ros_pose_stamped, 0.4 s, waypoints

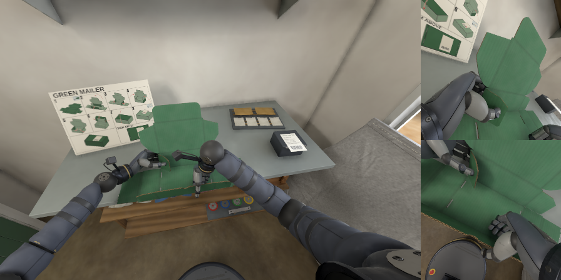R 421 -5 870, -47 22 -86, 88 1 -48, 45, tips 14 16 125, 21 79 125, 5 74 124, -13 73 121, -27 91 109. L 575 125 898, 2 -96 -26, -100 -2 0, 39, tips 15 -17 125, 21 -72 126, 4 -71 125, -12 -72 122, -28 -76 110. Base. Camera 126 -13 1428, 70 -11 -70, -16 -99 0
right_pose: {position: {x: 0.4211, y: -0.0048, z: 0.8699}, orientation: {x: -0.696, y: -0.666, z: 0.095, w: 0.251}}
right_gripper: {position: 0.0454}
right_thumb: {thumb_x: 0.0145, thumb_y: 0.0160, thumb_z: 0.1253}
right_index: {index_x: 0.0209, index_y: 0.0791, index_z: 0.1245}
right_middle: {middle_x: 0.0045, middle_y: 0.0736, middle_z: 0.1244}
right_ring: {ring_x: -0.0126, ring_y: 0.0731, ring_z: 0.1211}
right_little: {little_x: -0.0267, little_y: 0.0909, little_z: 0.1086}
left_pose: {position: {x: 0.5751, y: 0.1251, z: 0.8977}, orientation: {x: 0.566, y: -0.557, z: 0.434, w: 0.425}}
left_gripper: {position: 0.0393}
left_thumb: {thumb_x: 0.0148, thumb_y: -0.0174, thumb_z: 0.1247}
left_index: {index_x: 0.0210, index_y: -0.0723, index_z: 0.1258}
left_middle: {middle_x: 0.0043, middle_y: -0.0711, middle_z: 0.1254}
left_ring: {ring_x: -0.0122, ring_y: -0.0717, ring_z: 0.1216}
left_little: {little_x: -0.0278, little_y: -0.0756, little_z: 0.1096}
base: {forward: 0.0000, left: 0.0000, turn_left: 0.000}

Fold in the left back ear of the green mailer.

right_pose: {position: {x: 0.4219, y: -0.0065, z: 0.8567}, orientation: {x: -0.693, y: -0.660, z: 0.107, w: 0.268}}
right_gripper: {position: 0.0500}
right_thumb: {thumb_x: 0.0149, thumb_y: 0.0183, thumb_z: 0.1252}
right_index: {index_x: 0.0226, index_y: 0.0918, index_z: 0.1247}
right_middle: {middle_x: 0.0044, middle_y: 0.0744, middle_z: 0.1247}
right_ring: {ring_x: -0.0129, ring_y: 0.0736, ring_z: 0.1212}
right_little: {little_x: -0.0324, little_y: 0.0991, little_z: 0.1043}
left_pose: {position: {x: 0.5673, y: 0.1143, z: 0.8956}, orientation: {x: 0.568, y: -0.556, z: 0.434, w: 0.425}}
left_gripper: {position: 0.0378}
left_thumb: {thumb_x: 0.0156, thumb_y: -0.0163, thumb_z: 0.1247}
left_index: {index_x: 0.0210, index_y: -0.0733, index_z: 0.1257}
left_middle: {middle_x: 0.0044, middle_y: -0.0661, middle_z: 0.1254}
left_ring: {ring_x: -0.0122, ring_y: -0.0635, ring_z: 0.1216}
left_little: {little_x: -0.0278, little_y: -0.0682, little_z: 0.1096}
